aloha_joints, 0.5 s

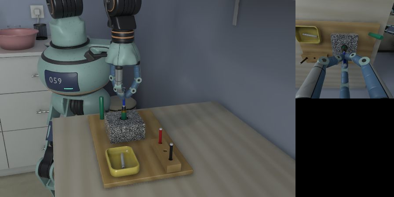R joints -42 33 98 -7 44 -132, 372 352 139, 0 0 -100, -100 1 0, 2, tips 0 -8 146, 7 4 146, -9 5 146. Torso joints 280. Base. Camera 1126 563 446, -91 -17 -38, -19 98 2
[-0.736, 0.579, 1.703, -0.121, 0.767, -2.311, 0.01, 0.000, -0.008, 0.146, 0.007, 0.004, 0.146, -0.009, 0.005, 0.146, 0.280, 0.000, 0.000, 0.000]

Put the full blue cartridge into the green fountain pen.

[-0.732, 0.599, 1.700, -0.123, 0.750, -2.312, 0.00, 0.000, 0.003, 0.140, -0.008, -0.004, 0.136, 0.007, -0.004, 0.135, 0.280, 0.000, 0.000, 0.000]
